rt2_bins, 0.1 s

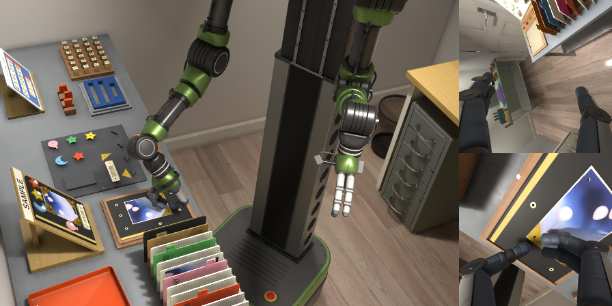R 453 -134 24, -2 6 -100, 27 -96 -6, 14, tips 0 -16 128, 12 15 130, -12 15 130. L 405 374 340, 69 32 -65, -59 -28 -76, 126, tips 0 75 145, 12 -74 147, -12 -74 147. Base. Camera 1414 688 1434, -62 -40 -68, -60 80 8

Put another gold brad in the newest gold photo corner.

0 119 115 129 126 132 125 255 128 128 128 128 128 128 128 128 128 128 128 128 128 128 128 0 128 128 128 128 128 128 128 128 128 128 128 128
